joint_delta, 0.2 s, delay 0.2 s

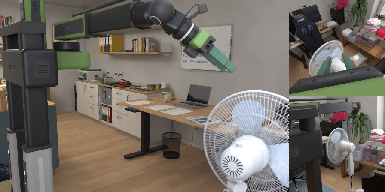R joints 94 319 50 -70 -74, 168 -939 1306, 69 -40 -61, -49 -87 1, 44. Torso joints 962. Camera -518 -1407 1347, 61 77 -16, 79 -62 1

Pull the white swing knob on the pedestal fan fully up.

R494506518512508500
